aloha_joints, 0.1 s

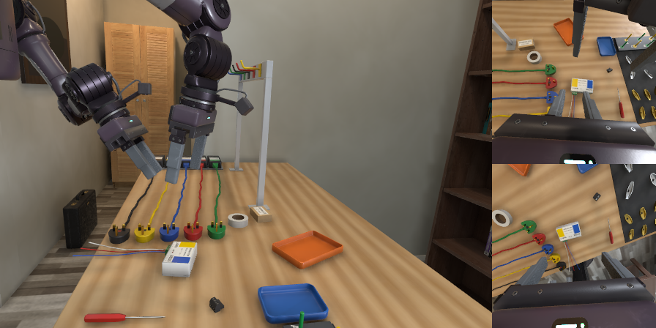R joints 102 37 -120 76 -76 24 -27, 525 -266 217, -18 7 -98, -43 -90 2, 106. L joints 33 -5 -70 89 3 -84 55, 463 -191 196, 56 -16 -81, -26 -97 1, 33. Torso joints 845. Camera 487 -835 364, 26 94 -23, 96 -26 5
[0.575, -0.080, -1.230, 1.553, 0.054, -1.465, 0.960, 0.30, 1.778, 0.650, -2.098, 1.330, -1.321, 0.415, -0.472, 0.96, 0.845]

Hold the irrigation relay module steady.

[0.612, -0.087, -1.286, 1.536, 0.079, -1.446, 0.988, 0.30, 1.771, 0.573, -2.124, 1.255, -1.322, 0.460, -0.625, 0.96, 0.845]
